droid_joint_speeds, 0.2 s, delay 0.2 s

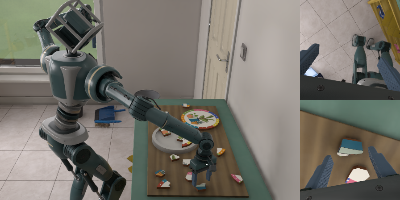R joints 68 106 -104 66 -69 61 60, 158 -738 55, -1 -1 -100, -96 27 0, 66. L joints 143 67 -106 114 -57 110 -129, 329 301 399, 0 -1 -100, 0 -100 1, 110. Torso joints 387. Base. Camera -791 -1342 1033, 63 62 -47, 70 -71 1

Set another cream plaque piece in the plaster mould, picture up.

[-0.01, -0.08, -0.13, -0.06, 0.11, -0.11, -0.06, 0.46, 0.00, 0.00, 0.00, 0.00, 0.00, 0.00, 0.00, 0.00, 0.000, 0.000, 0.000, 0.00]
